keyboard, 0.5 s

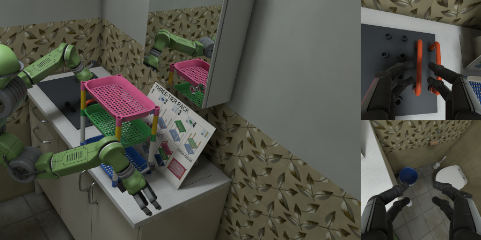R 43 1002 998, 61 79 -7, 23 -26 -94, 49, tips 19 -32 146, 18 33 147, -18 32 147, -18 -33 147. L -276 1012 1730, 49 84 21, 62 -16 -77, 28, tips 18 22 147, 18 -22 146, -18 -22 146, -18 23 147. Base. Camera 1142, 8 54 84, 99 -14 0

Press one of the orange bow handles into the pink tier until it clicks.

L> d8 f36 w3 j1 x8 thumb 0 -2 0 index 0 2 1 middle 0 1 1 ring 0 -4 1
